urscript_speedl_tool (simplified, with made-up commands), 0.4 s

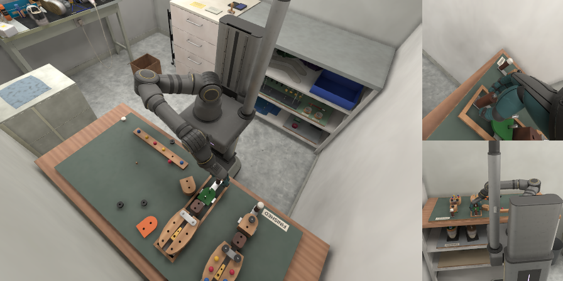R 77 717 318, 2 100 4, 80 0 -59, 36, tips 13 15 104, 18 64 105, 4 64 105. Base. Camera 773, 5 82 57, 100 -7 0

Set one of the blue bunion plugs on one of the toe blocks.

speedl(in_tool([0.002, -0.011, -0.085, 0.00, 0.00, 0.00]), a=5)
rq_move(141)
set_thumb([0.000, 0.000, 0.000])
set_index([0.000, 0.000, 0.000])
set_middle([0.000, 0.000, 0.000])
set_base([0.000, 0.000, 0.000])
